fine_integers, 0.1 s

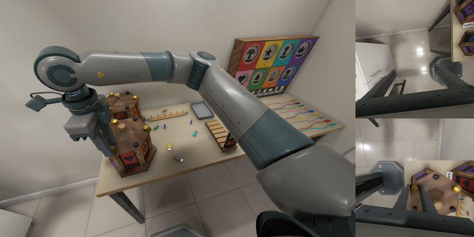R 431 126 175, 0 0 -100, 99 -16 0, 34. L 458 536 295, 0 0 -100, 0 -100 0, 128. Base. Head -16 42. Camera 135 -20 527, 71 -21 -67, -27 -96 0
43057,12583,17527,-23870,-20385,62,3360,45785,53635,29532,31398,17,-30,12800,0,0,0,-2786,7326

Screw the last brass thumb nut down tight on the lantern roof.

43134,12587,17445,-23735,-20653,5,0,45777,53637,29533,31408,17,-14,12800,2,-5,-3,-2782,7326
